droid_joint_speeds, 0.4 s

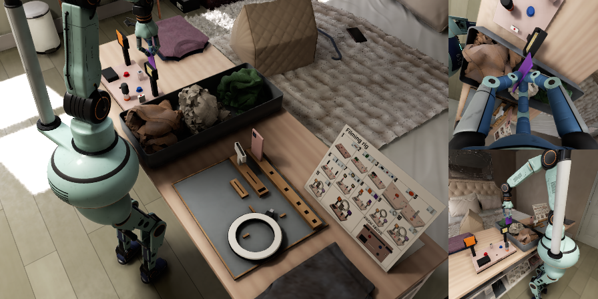R joints -16 4 115 -3 55 35, 381 103 1101, 1 -1 -100, 95 -30 2, 1, tips 0 -10 147, 6 4 146, -6 4 146. Torso joints 306. Base. Camera -570 -1036 2098, 53 42 -74, 62 -79 -1

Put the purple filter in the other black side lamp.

[-0.18, 0.21, -0.13, 0.00, -0.07, 0.16, 1.00, 0.000, 0.003, -0.002, 0.000, 0.000, 0.000, 0.000, 0.000, 0.000, 0.000, 0.000, 0.000, 0.000]
